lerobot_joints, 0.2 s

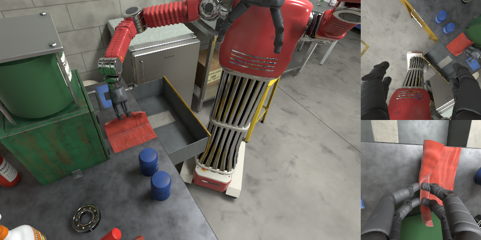R joints 24 75 -32 93 -96 72 143, 455 -505 925, 17 18 -97, 67 70 25, 0, tips 18 -8 144, 18 7 144, -18 7 144, -18 -8 144. L joints 124 -6 -80 51 -66 114 -25, 465 -76 1390, 0 0 -100, 0 -100 0, 126, tips 18 74 147, 18 -74 147, -18 -74 147, -18 74 147. Torso joints 519. Camera 1027 -123 1654, -65 -13 -75, -27 96 7
{"right_j1.pos": 24.4, "right_j2.pos": 75.1, "right_j3.pos": -31.6, "right_j4.pos": 93.4, "right_j5.pos": -95.7, "right_j6.pos": 71.8, "right_j7.pos": 142.8, "right_grip.pos": 0, "right_thumb_x.pos": 18.4, "right_thumb_y.pos": -8.2, "right_thumb_z.pos": 144.4, "right_index_x.pos": 18.4, "right_index_y.pos": 6.8, "right_index_z.pos": 144.5, "right_middle_x.pos": -18.4, "right_middle_y.pos": 6.6, "right_middle_z.pos": 144.2, "right_ring_x.pos": -18.4, "right_ring_y.pos": -7.9, "right_ring_z.pos": 144.2, "left_j1.pos": 124.4, "left_j2.pos": -5.6, "left_j3.pos": -80.4, "left_j4.pos": 51.4, "left_j5.pos": -65.9, "left_j6.pos": 114.1, "left_j7.pos": -24.8, "left_grip.pos": 100, "left_thumb_x.pos": 18.4, "left_thumb_y.pos": 74.0, "left_thumb_z.pos": 146.6, "left_index_x.pos": 18.4, "left_index_y.pos": -74.0, "left_index_z.pos": 146.6, "left_middle_x.pos": -18.4, "left_middle_y.pos": -74.0, "left_middle_z.pos": 146.6, "left_ring_x.pos": -18.4, "left_ring_y.pos": 74.1, "left_ring_z.pos": 146.5, "t1.pos": 519.4}

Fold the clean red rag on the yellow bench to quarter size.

{"right_j1.pos": 15.1, "right_j2.pos": 80.5, "right_j3.pos": -29.7, "right_j4.pos": 92.3, "right_j5.pos": -85.7, "right_j6.pos": 59.9, "right_j7.pos": 135.2, "right_grip.pos": 0, "right_thumb_x.pos": 18.4, "right_thumb_y.pos": 18.6, "right_thumb_z.pos": 127.0, "right_index_x.pos": 18.4, "right_index_y.pos": -31.2, "right_index_z.pos": 115.6, "right_middle_x.pos": -18.4, "right_middle_y.pos": -30.8, "right_middle_z.pos": 115.6, "right_ring_x.pos": -18.4, "right_ring_y.pos": 29.3, "right_ring_z.pos": 116.6, "left_j1.pos": 124.4, "left_j2.pos": -5.6, "left_j3.pos": -80.4, "left_j4.pos": 51.4, "left_j5.pos": -65.9, "left_j6.pos": 114.1, "left_j7.pos": -24.8, "left_grip.pos": 100, "left_thumb_x.pos": 18.4, "left_thumb_y.pos": 74.0, "left_thumb_z.pos": 146.6, "left_index_x.pos": 18.4, "left_index_y.pos": -74.0, "left_index_z.pos": 146.6, "left_middle_x.pos": -18.4, "left_middle_y.pos": -74.0, "left_middle_z.pos": 146.6, "left_ring_x.pos": -18.4, "left_ring_y.pos": 74.1, "left_ring_z.pos": 146.5, "t1.pos": 519.4}
